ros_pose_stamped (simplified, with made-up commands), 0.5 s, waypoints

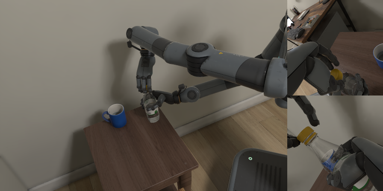R 642 52 112, 51 84 -18, 86 -52 0, 27, tips 17 24 122, 25 67 123, 6 67 123, -15 73 120. L 640 38 223, 1 -1 -100, 17 -98 1, 36, tips 17 -20 123, 26 -72 125, 6 -72 125, -15 -72 121. Camera 204 855 987, 36 -66 -66, -92 -38 -13
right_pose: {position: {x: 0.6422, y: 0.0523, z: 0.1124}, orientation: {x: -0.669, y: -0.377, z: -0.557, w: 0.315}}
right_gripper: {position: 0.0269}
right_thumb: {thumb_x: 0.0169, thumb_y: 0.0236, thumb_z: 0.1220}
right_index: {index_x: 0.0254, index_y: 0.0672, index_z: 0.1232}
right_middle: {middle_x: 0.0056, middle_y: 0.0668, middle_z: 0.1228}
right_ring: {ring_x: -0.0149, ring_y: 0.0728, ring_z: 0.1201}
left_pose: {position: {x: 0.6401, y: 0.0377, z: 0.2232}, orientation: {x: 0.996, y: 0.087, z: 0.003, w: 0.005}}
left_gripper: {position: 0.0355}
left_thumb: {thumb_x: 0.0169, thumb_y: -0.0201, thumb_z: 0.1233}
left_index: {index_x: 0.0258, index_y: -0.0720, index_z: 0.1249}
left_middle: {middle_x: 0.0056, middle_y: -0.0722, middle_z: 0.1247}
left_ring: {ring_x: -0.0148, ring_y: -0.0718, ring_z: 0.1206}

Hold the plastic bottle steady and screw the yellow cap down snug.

right_pose: {position: {x: 0.6423, y: 0.0529, z: 0.1120}, orientation: {x: -0.669, y: -0.378, z: -0.557, w: 0.315}}
right_gripper: {position: 0.0120}
right_thumb: {thumb_x: 0.0191, thumb_y: 0.0442, thumb_z: 0.1172}
right_index: {index_x: 0.0264, index_y: 0.0561, index_z: 0.1211}
right_middle: {middle_x: 0.0056, middle_y: 0.0598, middle_z: 0.1199}
right_ring: {ring_x: -0.0169, ring_y: 0.0706, ring_z: 0.1197}
left_pose: {position: {x: 0.6403, y: 0.0394, z: 0.2228}, orientation: {x: 0.995, y: 0.103, z: 0.005, w: 0.004}}
left_gripper: {position: 0.0233}
left_thumb: {thumb_x: 0.0170, thumb_y: -0.0259, thumb_z: 0.1243}
left_index: {index_x: 0.0243, index_y: -0.0608, index_z: 0.1249}
left_middle: {middle_x: 0.0056, middle_y: -0.0697, middle_z: 0.1250}
left_ring: {ring_x: -0.0145, ring_y: -0.0641, ring_z: 0.1206}
